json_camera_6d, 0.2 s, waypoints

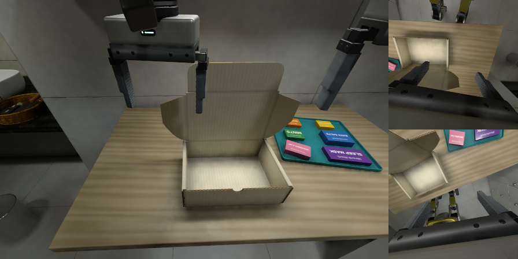R 241 -36 221, 0 78 63, 99 9 -12, 110. L -51 -47 279, 0 78 63, -99 -9 12, 110. Base. Head 9 39. Camera 1281, 0 -78 -63
{"right": {"position": [0.241, -0.036, 0.221], "rotation": [0.150, -0.620, 0.770, 0.989, 0.094, -0.117], "gripper": 0.110}, "left": {"position": [-0.051, -0.047, 0.279], "rotation": [-0.150, 0.622, -0.769, -0.989, -0.093, 0.117], "gripper": 0.110}, "base": [0.000, 0.000, 0.000], "head": [0.151, 0.680]}

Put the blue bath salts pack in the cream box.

{"right": {"position": [0.241, -0.036, 0.221], "rotation": [0.150, -0.622, 0.769, 0.989, 0.095, -0.116], "gripper": 0.110}, "left": {"position": [-0.050, -0.046, 0.279], "rotation": [-0.150, 0.622, -0.768, -0.989, -0.095, 0.116], "gripper": 0.110}, "base": [0.007, 0.000, 0.073], "head": [0.151, 0.680]}
